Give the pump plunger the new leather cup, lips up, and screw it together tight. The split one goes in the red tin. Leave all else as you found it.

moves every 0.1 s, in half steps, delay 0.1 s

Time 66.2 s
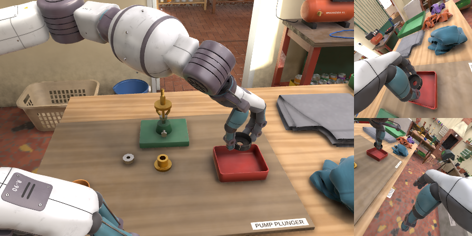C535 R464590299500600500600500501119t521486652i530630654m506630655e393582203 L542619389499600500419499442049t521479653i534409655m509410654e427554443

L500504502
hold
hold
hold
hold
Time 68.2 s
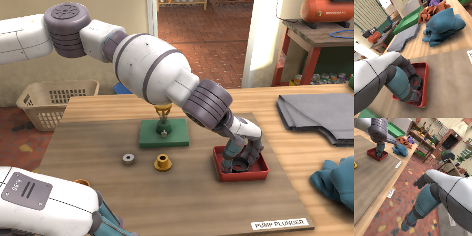C535 R464590299500600500600500501119t521486652i530630654m506630655e393582203 L541635386500600500419500442062t521485653i534402655m509403655e428561441

hold
Lt500498500
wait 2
L500478500t500502500i500498500m500498500
L498456500
L494442501
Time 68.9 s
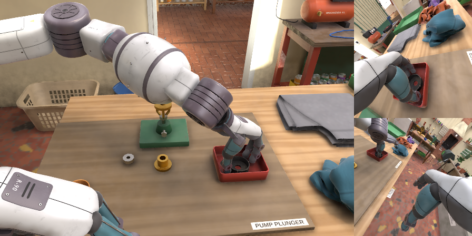C535 R464590299500600500600500501119t521486652i530630654m506630655e393582203 L541631386500600500419500442066t521485653i534399655m509399654e428560441

L484452498
L457466493e487470526
L428476486e479470543
L404482485e472474556
L393488482498502502500e470476556
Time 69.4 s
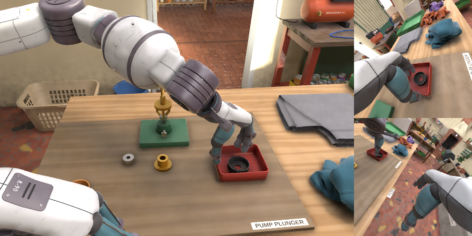C535 R464590299500600500600500501119t521486652i530630654m506630655e393582203 L528622384501600500419501442067t521486653i534398655m509398654e424553450

L389492480
L387494479
Re502502500 L385500479500500502500e476488539
L387498481e478484533
L387498481e481486526
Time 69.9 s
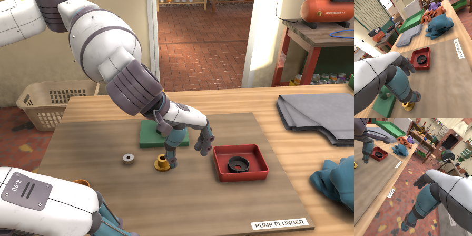C535 R464590299500600500600500501119t521486652i530630654m506630655e393582203 L500621379501600500418501443067t521486653i534398655m509398654e417549461

L387498481500502504500e483490524
L387500479e484492522
L387504479e488496517
L387508479e491494511
L389506478e495496507
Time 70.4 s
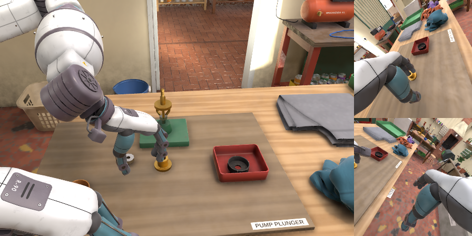C535 R464590299500600500600500501119t521486652i530630654m506630655e393582203 L472621374501600500418501443067t521486653i534398655m509398654e413547467

L387508481e498496500
L387510481e502500498
L391512480500502502500e504498496
L397518480e509500489
L418524485e510488479
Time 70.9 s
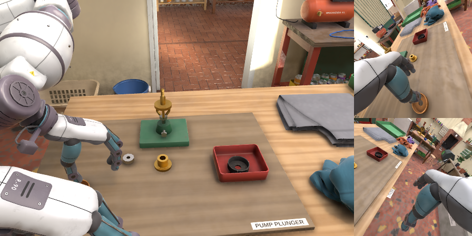C535 R464590299500600500600500501119t521486652i530630654m506630655e393582203 L445623369501600500417501444067t521486653i534398655m509398654e413547466

L442522488e507472477
L469516493e504474483
hold
hold
hold
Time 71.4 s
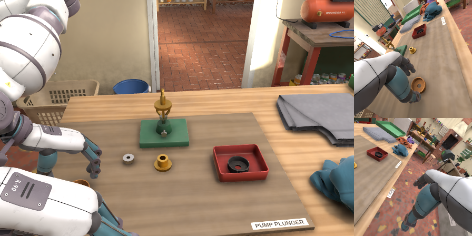C535 R464590299500600500600500501119t521486652i530630654m506630655e393582203 L437626367500600500417500444067t521486653i534398655m509398654e414543463

L494514497t500499500m500501500
L487528491
L489538493
L496536496
L500530500
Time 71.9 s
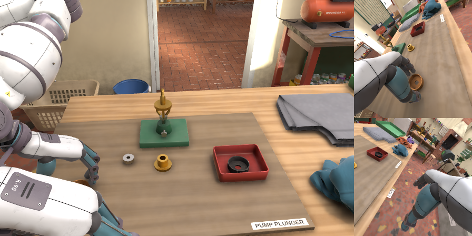C535 R464590299500600500600500501119t521486652i530630654m506630655e393582203 L435633366500600500417500444066t521485653i534398655m509399654e417547461

L500524500e505510493
L500514500
hold
hold
Lt500498500i500502500m500502500
Lt500495500i500505500m500505500
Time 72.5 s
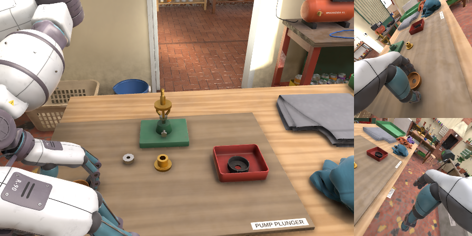C535 R464590299500600500600500501119t521486652i530630654m506630655e393582203 L435636366500600500417500444066t521485653i534398655m509399654e417548460

Lt500491500i500509500m500508500
Lt500489500i500510500m500510500
Lt500489500i500511500m500511500
Lt501500500i499501500m500500499
Lt501496499i499501499m500500499
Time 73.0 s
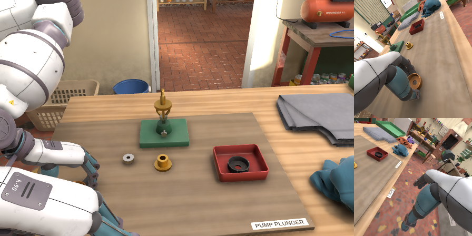C535 R464590299500600500600500501119t521486652i530630654m506630655e393582203 L435636366500600500417500444051t521479654i535408655m509408655e417548460

Lt501493499i499501499
Lm500501500
Lt500493499i500505499m500504499
hold
hold
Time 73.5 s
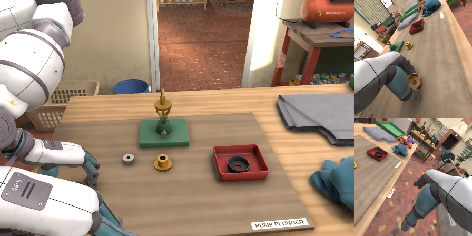C535 R464590299500600500600500501119t521486652i530630654m506630655e393582203 L435636366500600500417500444050t521478653i534407654m509407654e417548460

L502474502t500493499m500503500
L507446505
L518420520e467452532
L530412535e456452541
L544412547e448458554
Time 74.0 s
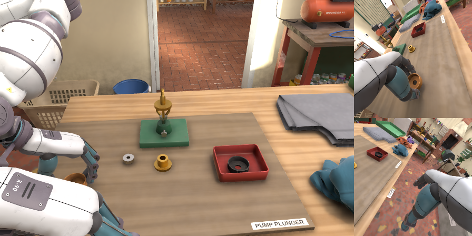C535 R464590299500600500600500501119t521486652i530630654m506630655e393582203 L438625369500600500417500444050t521478653i534407654m509408654e412541466

L553422558500500502500e444470559
L562430565
L564436569
L566442571
L569448573e453492546
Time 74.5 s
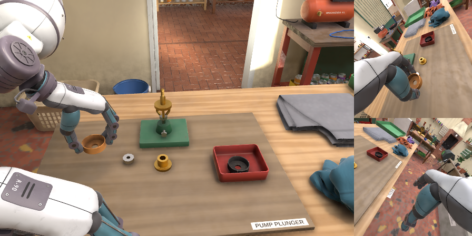C535 R464590299500600500600500501119t521486652i530630654m506630655e393582203 L452606384499600500417499444050t521478653i534407654m509408654e398536481

L571454574
L573456576
L573460578
L573464578e471502525
L574468580
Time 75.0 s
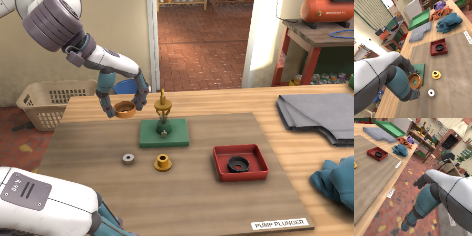C535 R464590299500600500600500501119t521486652i530630654m506630655e393582203 L470594404499600500417499444050t521478653i534407654m509408654e389537489

L573472578
L571478576
L566488569e491506509
L548504551
L530516531
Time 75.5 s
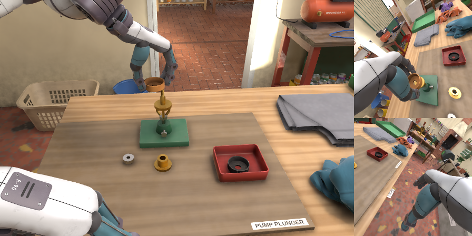C535 R464590299500600500600500501119t521486652i530630654m506630655e393582203 L488589423499600500417499444050t521478653i534407654m509408654e386539492

L512514513
hold
hold
hold
hold
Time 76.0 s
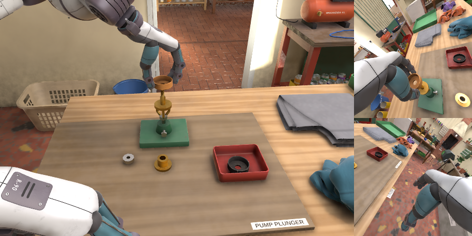C535 R464590299500600500600500501119t521486652i530630654m506630655e393582203 L490591425500600500417500444050t521478653i534407654m509408654e386540493

L500512498
L500524496
L500532496
L500534498
L500542500e500512504
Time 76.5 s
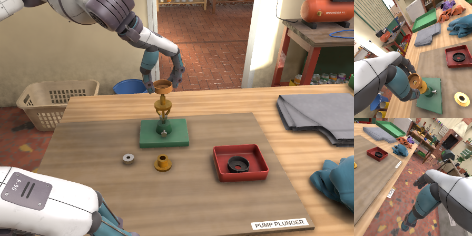C535 R464590299500600500600500501119t521486652i530630654m506630655e393582203 L490596425500600500417500444050t521478653i534407654m509408654e387542493

L500548500e500512504
L500546500
L500536500t501495499i500503500
L500520500t500498500i500501500m500501500
L500508500t500501500i500499500m500499500
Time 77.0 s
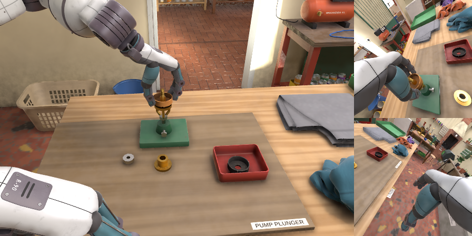C535 R464590299500600500600500501119t521486652i530630654m506630655e393582203 L490606425500600500417500444050t521478653i534408654m509408654e387545493

hold
Lt500501500i500499500m500499500
Lt500501500i500499500m500499500
Lt500503500i500497500m500497500
Lt500506500i500494500m500493500
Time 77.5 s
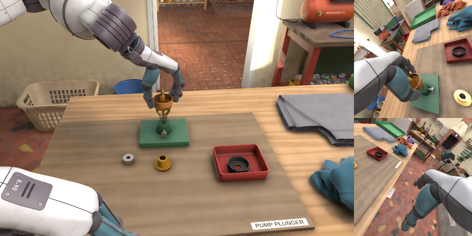C535 R464590299500600500600500501119t521486652i530630654m506630655e393582203 L490607425500600500417500444055t521481653i534405654m509405655e387545494

Lt500505500m500494500
Lt500502500i499497500
hold
hold
L500476500
L500454500500500498500
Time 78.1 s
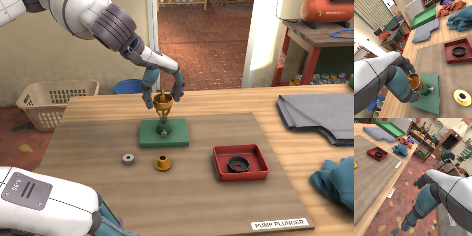C535 R464590299500600500600500501119t521486652i530630654m506630655e393582203 L490606425499600500417500444064t521485653i533400654m509400655e387545494

L500436500e494474497
L498438498t501497500i500501500m500502500e495472494
L500448486t501493500i500505500m500506500e503474490
L501466470t500491500i500508500m500509500
L501490441t500490500i500511500m500510500
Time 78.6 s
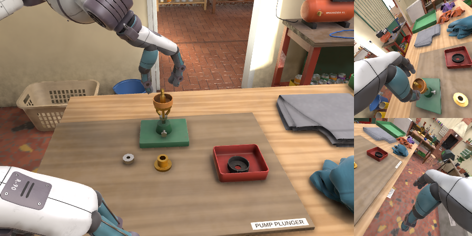C535 R464590299500600500600500501119t521486652i530630654m506630655e393582203 L490592422501600500417501444054t522479653i533405654m509405655e387539492

L501512417t500498500i500501500m500501500e547486454
L501536403t500502500i500499500m500501500e556490445
L501552405t500500501i500501500m500503500e556498445
L500570413t500496500i500504500
L500582426i500504500
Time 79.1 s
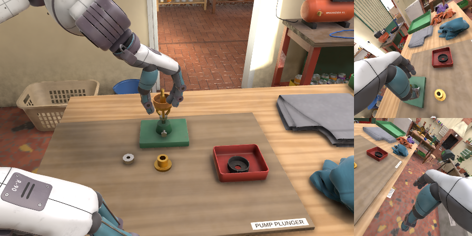C535 R464590299500600500600500501119t521486652i530630654m506630655e393582203 L490601400500600500417500444044t521475654i533410654m509411655e400539479

L502594443t500496499i500501500m500502499e544534463
L501596458t500499500m499500500e533534474
L499582476t500499500i500501500m500501500e524530481
L499560488t500496500i500502500m500502500
L500532498t499500500i500501500m500499500
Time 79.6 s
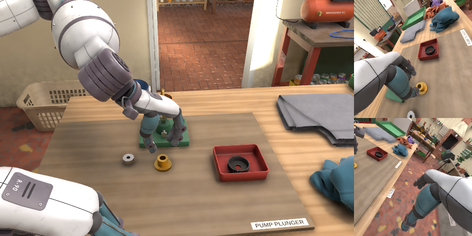C535 R464590299500600500600500501119t521486652i530630654m506630655e393582203 L490622390500600500417500444038t522471653i533412654m509413654e408546473

Lt500501500
hold
hold
hold
L500522502t500499500m500501500
L500542504t500494499i500502500m500503499
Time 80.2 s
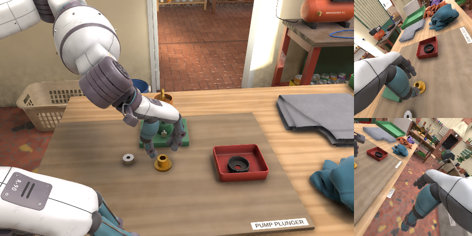C535 R464590299500600500600500501119t521486652i530630654m506630655e393582203 L490623390500600500417500444039t521472653i533413654m509412654e409548473

L498550502t500499500i501500500m500501500
L500536500t500495499i500503499m500503499e506512495
L500518500t500502500i500500501m500500501
Li500500501
Lt500503501
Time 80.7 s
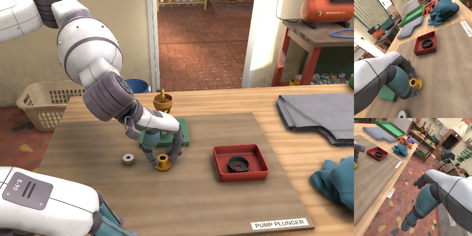C535 R464590299500600500600500501119t521486652i530630654m506630655e393582203 L490632391500600500417500444034t521469653i534414655m509414654e410551473

Lt500500501i500503500m500502500
Lt500496501i500506500m500506500
Lt500492500i500509500m500509500
Lt500490500
Lt500500499i500507499m500506499
